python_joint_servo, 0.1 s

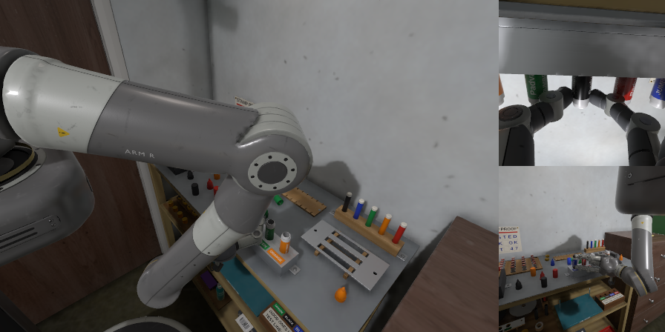R joints 39 96 4 121 18 -153 -55, 492 -78 85, 100 3 1, -3 100 -1, 18, tips 0 -23 175, 30 125 156, 0 18 177, -30 126 156. Torso joints 913. Base. Camera 145 -430 584, 57 61 -55, 74 -67 2
arm.servo_j([0.675, 1.672, 0.074, 2.115, 0.321, -2.676, -0.954])
arm.gripper.move(0.018)
arm.move_thumb(0.000, -0.023, 0.175)
arm.move_index(0.030, 0.125, 0.156)
arm.move_middle(0.000, 0.018, 0.177)
arm.move_ring(-0.030, 0.126, 0.156)
torso.move(0.913)
base.move(0.000, 0.000, 0.000)

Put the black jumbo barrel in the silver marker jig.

arm.servo_j([0.672, 1.671, 0.073, 2.117, 0.323, -2.672, -0.954])
arm.gripper.move(0.005)
arm.move_index(0.030, 0.127, 0.156)
